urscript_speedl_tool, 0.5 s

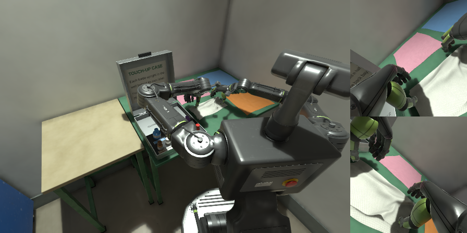R 274 672 897, -14 98 17, -61 -22 76, 69, tips 15 6 124, 21 90 126, 4 89 125, -12 90 121, -28 92 108. L 113 647 821, 0 100 1, 38 1 -92, 46, tips 14 -17 124, 21 -77 125, 4 -77 125, -13 -77 121, -27 -80 110. Base. Camera 1497, 0 68 73, 100 1 0

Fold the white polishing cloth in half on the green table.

speedl(in_tool([0.002, -0.028, -0.007, 0.00, 0.00, 0.00]), a=5) # right
rq_move(62) # right
set_thumb([-0.001, -0.005, 0.001]) # right
set_index([0.000, 0.000, 0.000]) # right
set_middle([0.000, 0.000, 0.000]) # right
set_ring([0.000, 0.000, 0.000]) # right
set_little([0.000, 0.000, 0.000]) # right
speedl(in_tool([0.000, 0.000, 0.000, 0.00, 0.00, 0.00]), a=5) # left
rq_move(133) # left
set_thumb([0.000, 0.000, 0.000]) # left
set_index([0.000, 0.000, 0.000]) # left
set_middle([0.000, 0.000, 0.000]) # left
set_ring([0.000, 0.000, 0.000]) # left
set_little([0.000, 0.000, 0.000]) # left
set_base([0.000, 0.000, 0.000])
